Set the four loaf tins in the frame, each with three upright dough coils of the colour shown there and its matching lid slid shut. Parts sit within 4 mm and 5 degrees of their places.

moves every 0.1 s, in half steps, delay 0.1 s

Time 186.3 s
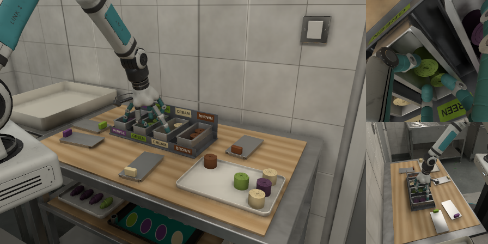C523 R468607509514596523552473581043t500472646i599468640m519525647r482525646l402468640e426476429

R500472494499500501500t500498500i507498495m499499500r501499500l493497495
R499464493494500503500i510497492l490496493
R497464492492500506500i510497493l490497492
R496468490492500506500i507497494l493498494
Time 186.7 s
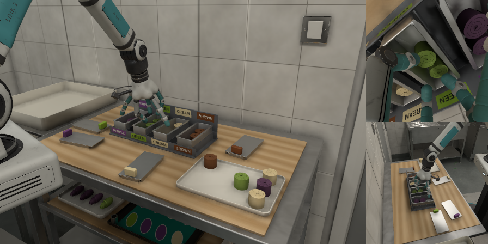C523 R467600508512597519553477582043t500471646i608465633m518524647r482524646l391465633e424473426

R497478492493500504500i505498496l496499497
R501490496
R503498500499500501500i503499497
R503502500l498499498
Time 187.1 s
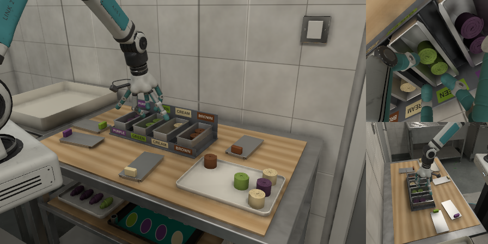C523 R466596507510598516553481582043t500470646i612464630m518524647r482524646l389464630e424472425

hold
hold
R513502498499500501500t500501501m499499500
R524502498t500504501m496496500r502497501
R533502498497500503500t500508500m495493500r504494501
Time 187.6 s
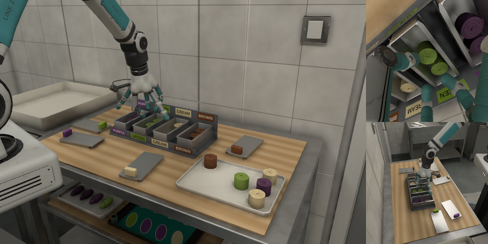C523 R467596506510598516553481582042t500471647i611464631m517523647r483524646l387463629e425472425

R537502497497500506500t500510499m493491499r506492500
R544502495497500506500t500511500m493491500r507491500
R552500495496500504500t500505500m497495500r504495500
R558504495496500504500t500505500m497496500r504495500
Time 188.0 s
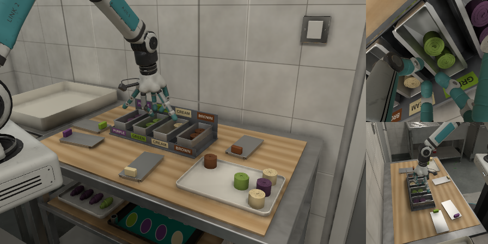C523 R475597505507599514554485583020t500483647i611464631m510514647r489515647l387463629e430475426

R561506495497500506500t500503499m498498499r502498499
R558514492497500506500t500506497i499500500m497496497r503496497l503501502
R552520495497500506500t500501500i502500498m500499500r501499500l500501500
R542530497496500504500t500502499i502500498m499498499r502497499l501500501
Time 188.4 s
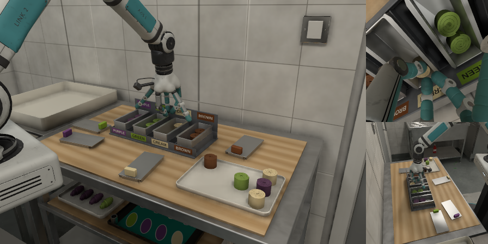C523 R487598504503599511555489583010t500488645i609464633m508511645r492511646l389464631e437480429

R530534498496500504500t500503499i500501500m498497499r503497499l504501504
R517534497t500500501i504498496m500500501r500500501l499499499
R508530500500500503500t500499500i504498496m499500500r500499500l499500499
R503530500499500501500t500498502i505498495m500501501r499501501l497499497
